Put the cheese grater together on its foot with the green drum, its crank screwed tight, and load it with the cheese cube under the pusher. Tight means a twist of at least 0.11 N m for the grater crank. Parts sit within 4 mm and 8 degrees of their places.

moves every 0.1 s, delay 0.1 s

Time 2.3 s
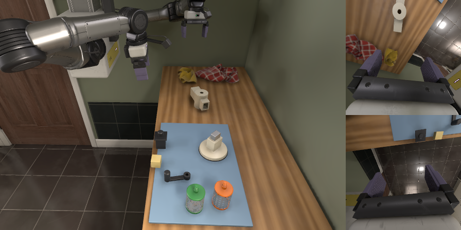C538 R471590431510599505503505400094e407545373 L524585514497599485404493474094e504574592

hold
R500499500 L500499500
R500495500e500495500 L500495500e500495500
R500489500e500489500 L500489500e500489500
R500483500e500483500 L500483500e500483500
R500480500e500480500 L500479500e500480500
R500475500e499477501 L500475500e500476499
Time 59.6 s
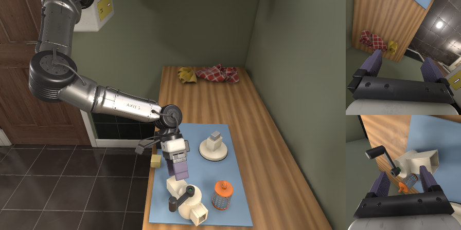C538 R502638351521573434460567562071e422563371 L524532514497599485404493474094e504521592

R497504504485467524500
R498505505485467524500
R498505506484467524500
R497506506483468524500
R498506505482468523500
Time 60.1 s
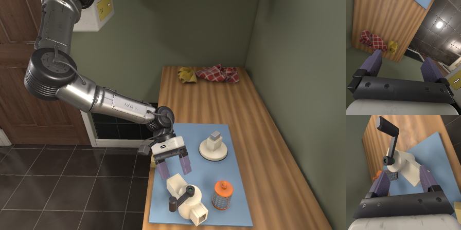C538 R500641354532565431412547505071e422562370 L524532514497599485404493474094e504521592

R499507505482468523500
R498507504481470523500
R498508503484476518500
R499508502488483513500
R500505501493491507500
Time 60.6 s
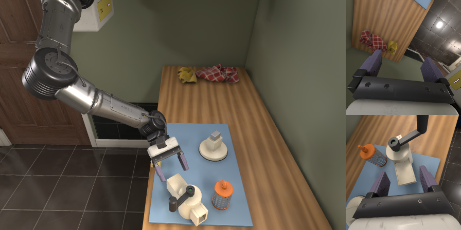C538 R500645356543558431414505450071e422562371 L524532514497599485404493474094e504521592

hold
hold
hold
R503512496
R505523493
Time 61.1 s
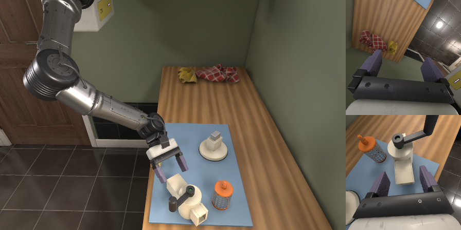C538 R500646356545557431416499445071e423564371 L524532514497599485404493474094e504521592

R505526493
R504522494
R503518494
R503515496
R502509498
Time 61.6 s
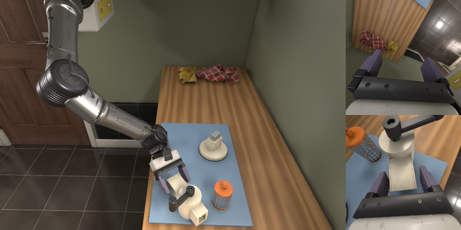C538 R502657352544557431416500446071e426572376 L524532514497599485404493474094e504521592

hold
hold
hold
R500500500501500500460
R500500500501500500460
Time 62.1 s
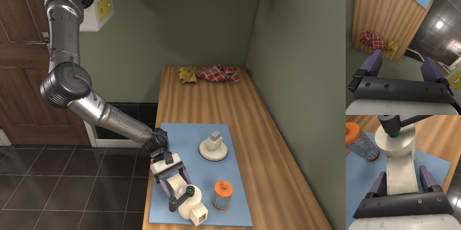C538 R503659352545557431416500446071e426573376 L524532514497599485404493474094e504521592

R500500500500500500460
hold
R500500500500500500460
R500500500500500500460
R500500500500500500460
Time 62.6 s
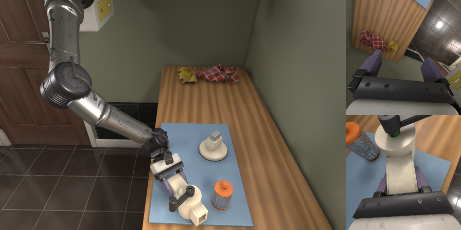C538 R502659352544558431416500446048e426573376 L524532514497599485404493474094e504521592

R500500500500500500490
R500498500500500500490
R500487500501500498490
R502472501503502494500
R504455502509508484500e490469484
R507445505516512474500
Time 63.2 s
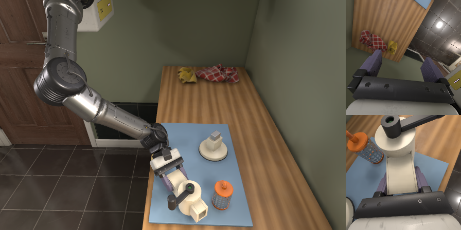C538 R503649353547557433414512450048e424565372 L524532514497599485404493474094e504521592

R509446508521514468500
R510453510523515467500
R511461512524515467500
R512465512525515468500
R512469512527514468500
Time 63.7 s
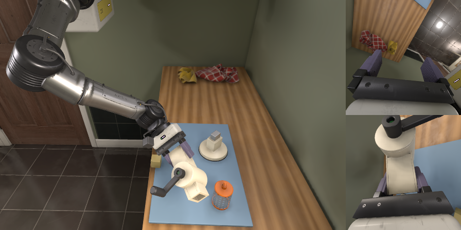C538 R508625358562552441432573492048e417551367 L524532514497599485404493474094e504521592

R512472513528513469500
R512475514529512470500
R513477514530512472500
R514478515531512473500
R514480516532511473500
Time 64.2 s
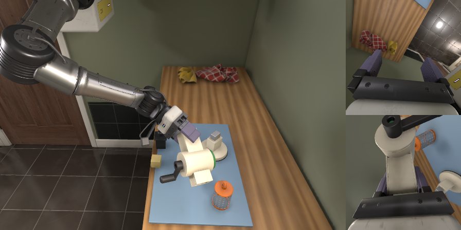C538 R515612366576544451481586548048e415547366 L524532514497599485404493474094e504521592

R515482518534510474500
R515482518535509475500
R517482520535508476500
R518484521535508478500
R517487521532506481500
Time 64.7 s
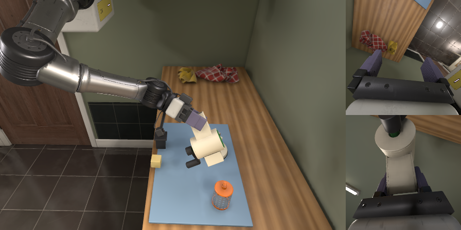C538 R523603376586535463523538590048e416550366 L524532514497599485404493474094e504521592

R516489519527505485500e505514504
R513492516520503489500e505512504
R511494514514501493500
R510497513507498499500
R510497513502495504500
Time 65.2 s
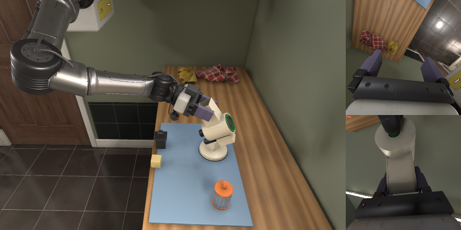C538 R530600384590531471530502595048e418556368 L524532514497599485404493474094e504521592

R512498516499490511500
R513501519497485516500
R514502520496480518500
R513503519496478518500
R511504518496477518500
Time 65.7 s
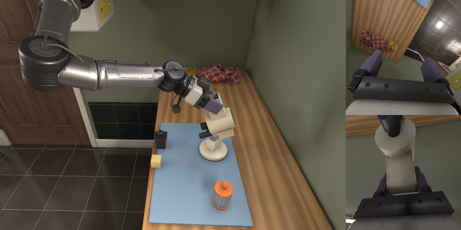C538 R537601394583555494500511599048e425552368 L524532514497599485404493474094e504521592

R509505517497477517500
R508507516498476516500
R507508515499475515500
R506510515499474514500
R505511514500474513500
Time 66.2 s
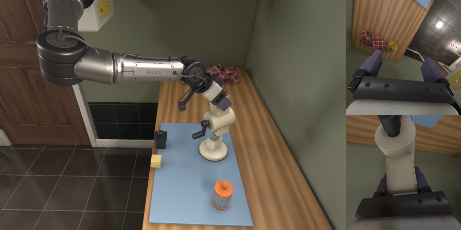C538 R541605402560576524455508589048e436551371 L524532514497599485404493474094e504521592

R503512511501478510500
R501511507502483507500
R499508503501491504500
R500504501500497501500
R500500500
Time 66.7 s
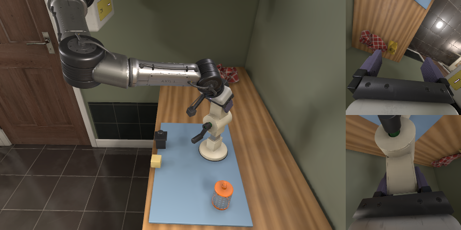C538 R542610405543582538434500575048e443555374 L524532514497599485404493474094e504521592

hold
hold
hold
R500502499
R501504499501500500500
R501506500
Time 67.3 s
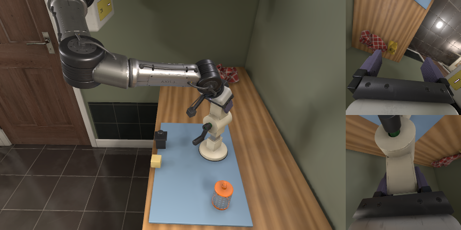C538 R542611405543581539434500575048e443555374 L524532514497599485404493474094e504521592

R500505500
R500505500
R500505500
R500506500
R500505499
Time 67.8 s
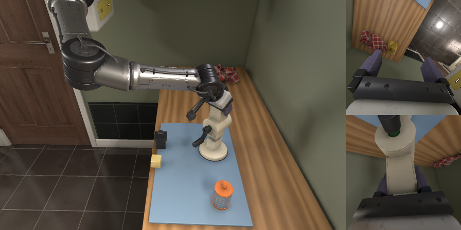C538 R542614406543581539434500575048e443557375 L524532514497599485404493474094e504521592

R500505499
R500505500
R500505500
R500505500
R500505500
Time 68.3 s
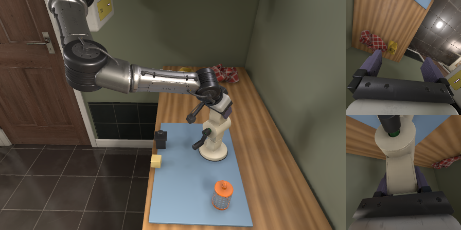C538 R542617405544581539434499575048e444558375 L524532514497599485404493474094e504521592

R500504500
hold
hold
R500500500500500500500
hold
hold
hold
R500499500
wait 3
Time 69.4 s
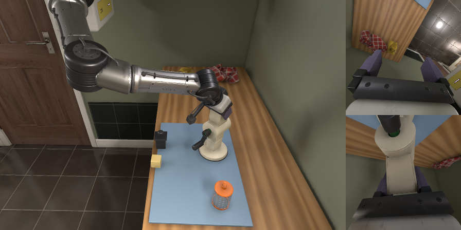C538 R542617405543581539434499575048e444559375 L524532514497599485404493474094e504521592

R500500500500500500524
hold
hold
hold
hold
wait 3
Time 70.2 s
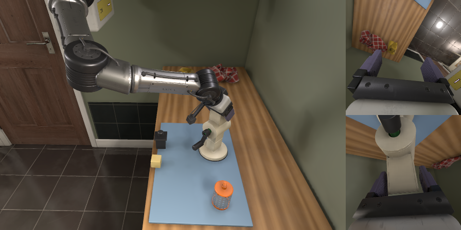C538 R542617405543581539434499575072e444559375 L524532514497599485404493474094e504521592

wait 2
R499489500498498499500
R496477499496496498500
R484464498488488496500
R470461497480480494500
R458473498475474492500
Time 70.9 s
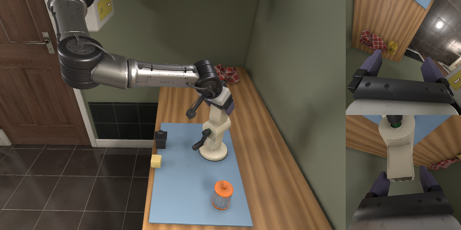C538 R538606405543584534426511566072e438551371 L524532514497599485404493474094e504521592

R449491499472472491500
R444506500472471491500
R444514499472471491500
R448520496472471491500
R452525494472471491500
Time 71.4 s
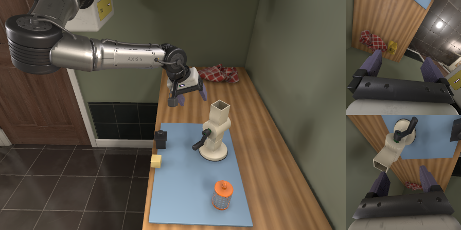C538 R511605404545588511411545507072e418538365 L524532514497599485404493474094e504521592

R457529490472471491500
R463531487472472491500
R470534483472472491500
R476536480472471490500
R481539478471471490500
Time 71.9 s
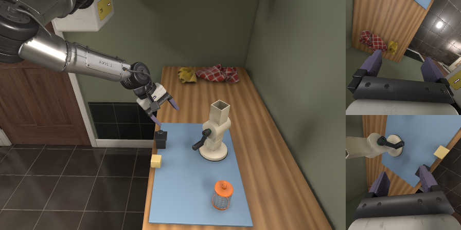C538 R491621398558581494433544440072e411534364 L524532514497599485404493474094e504521592

R483540478471472490500
R485541479472472490500
R485540481473472491500
R488533488478477493500
R491524494484484495500
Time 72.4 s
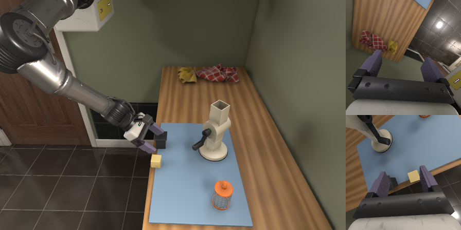C538 R482643387575565491480510403072e413544365 L524532514497599485404493474094e504521592

R496513498491492497500
hold
hold
hold
hold
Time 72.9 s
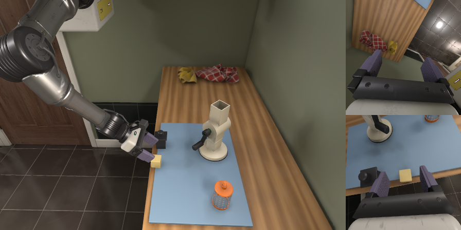C538 R480647386578562492490500400072e413547366 L524532514497599485404493474094e504521592

R504509499500500500486
R509517498
R510519500
R508516500e510514504
R506514499
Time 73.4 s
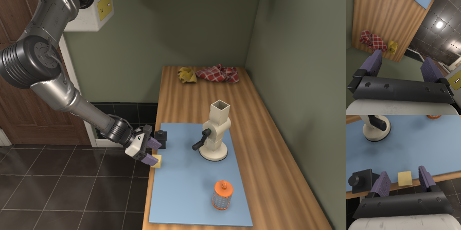C538 R484654386578562492490500400059e416554367 L524532514497599485404493474094e504521592

R506511499
hold
R501502500
hold
hold
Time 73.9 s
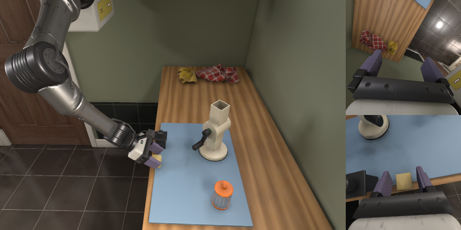C538 R486657385578562492490500400058e418556368 L524532514497599485404493474094e504521592

R500500500500500500472
hold
hold
hold
hold
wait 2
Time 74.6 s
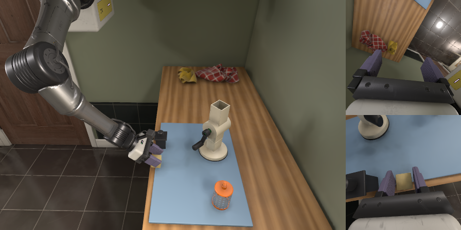C538 R485657385578562492490500400036e418556368 L524532514497599485404493474094e504521592

hold
R501498501
R505488502500501500492
R512476503500503499500
R523461505500509499500
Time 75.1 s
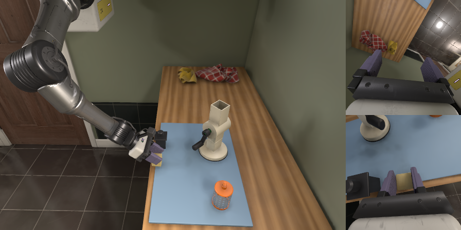C538 R488653386578561491488500401035e418553367 L524532514497599485404493474094e504521592

R531452507500515500500
R535448509500518500500
R536449510500519500500
R536450510500520500500
R537451510501520500500
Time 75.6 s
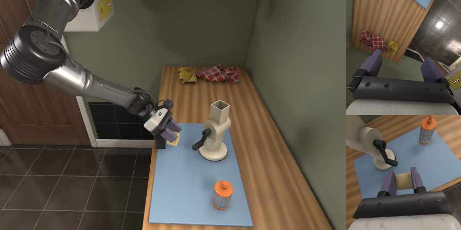C538 R505626390572561467458500409035e421548366 L524532514497599485404493474094e504521592

R538451510501520500500
R539452511500519500500
R541453512500518500500e539509512
R542455512500517500500e544508516
R546459513499513500500e546508519
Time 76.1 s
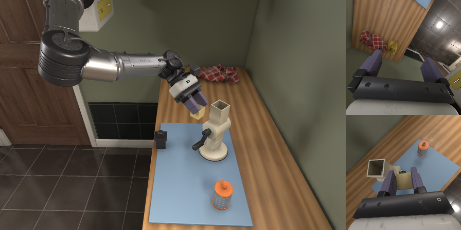C538 R526601396557562445430501428035e439552371 L524532514497599485404493474094e504521592

R546469514500509500500e544508521
R536490512
R522509507
R508513503
R502506501
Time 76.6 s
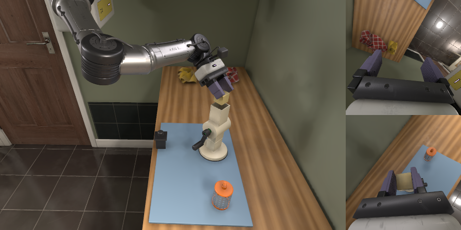C538 R542597401552562441425500434035e453556379 L524532514497599485404493474094e504521592

hold
hold
R499502500499500499500
R499504501498500499500
R500507501
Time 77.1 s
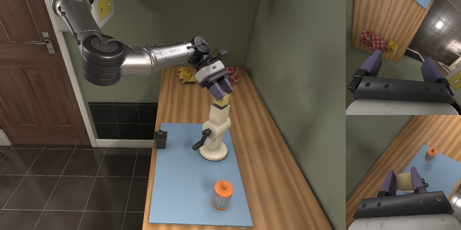C538 R542598401553561440425500434035e453557380 L524532514497599485404493474094e504521592

R500508500
R500510500
R500510500
R500510500
R500508500
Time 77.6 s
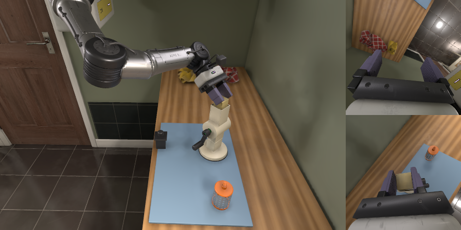C538 R542603401552560440425500434035e454559380 L524532514497599485404493474094e504521592

hold
hold
hold
R500500500500501500514
R500500500500501500513
hold
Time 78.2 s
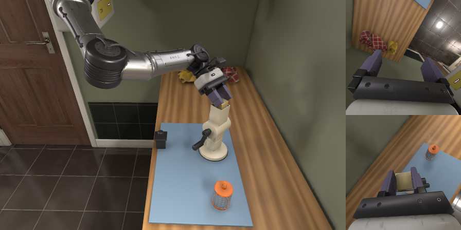C538 R542604401552560440424500435035e454559381 L524532514497599485404493474094e504521592

hold
hold
hold
hold
hold
R490499502500499500500
